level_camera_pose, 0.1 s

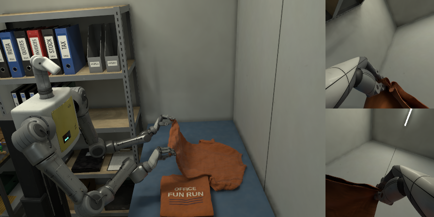R -3 827 1284, 93 17 32, 16 -99 6, 0, tips 17 41 135, 25 54 136, 6 53 136, -11 52 132. L 17 827 1703, 100 1 -4, -3 70 -71, 0, tips 17 -42 134, 27 -54 136, 7 -51 135, -11 -52 132. Base. Camera 1077, -3 40 92, 100 7 0
R499707571593517532516401506000t500500500i500500500m500500500r500500500 L504707676600501496497570429000t500500500i500500500m500500500r500500500 B500500500

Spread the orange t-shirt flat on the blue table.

R494712571593519532518402506000t506543477i493476488m499487492 L499712676600504497495570429000t506460478i491524488m499512493r500499500
